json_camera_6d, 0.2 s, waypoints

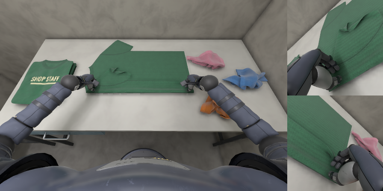R 271 -47 762, 0 50 87, 1 -87 50, 14, tips 15 32 125, 21 61 126, 4 61 126, -13 62 121, -28 64 109. L -306 -50 764, 0 49 87, 0 87 -49, 14, tips 15 -32 125, 21 -61 125, 4 -61 125, -13 -62 122, -28 -64 109. Base. Head 0 60. Camera 1463, 0 -50 -87
{"right": {"position": [0.271, -0.047, 0.762], "rotation": [-1.000, -0.004, 0.005, 0.005, -0.868, 0.497], "gripper": 0.014, "thumb": [0.015, 0.032, 0.125], "index": [0.021, 0.061, 0.126], "middle": [0.004, 0.061, 0.126], "ring": [-0.013, 0.062, 0.121], "little": [-0.028, 0.064, 0.109]}, "left": {"position": [-0.306, -0.050, 0.764], "rotation": [1.000, 0.001, 0.000, -0.001, 0.870, -0.494], "gripper": 0.014, "thumb": [0.015, -0.032, 0.125], "index": [0.021, -0.061, 0.125], "middle": [0.004, -0.061, 0.125], "ring": [-0.013, -0.062, 0.122], "little": [-0.028, -0.064, 0.109]}, "base": [0.000, 0.000, 0.000], "head": [-0.002, 1.048]}

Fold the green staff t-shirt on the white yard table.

{"right": {"position": [0.271, -0.043, 0.770], "rotation": [-1.000, -0.006, 0.001, 0.006, -0.866, 0.501], "gripper": 0.014, "thumb": [0.015, 0.032, 0.125], "index": [0.021, 0.061, 0.126], "middle": [0.004, 0.061, 0.126], "ring": [-0.013, 0.062, 0.121], "little": [-0.028, 0.064, 0.110]}, "left": {"position": [-0.306, -0.046, 0.769], "rotation": [1.000, 0.001, 0.000, -0.001, 0.867, -0.498], "gripper": 0.014, "thumb": [0.015, -0.032, 0.125], "index": [0.021, -0.061, 0.126], "middle": [0.004, -0.061, 0.125], "ring": [-0.013, -0.063, 0.122], "little": [-0.028, -0.064, 0.109]}, "base": [0.000, 0.000, 0.000], "head": [-0.002, 1.048]}
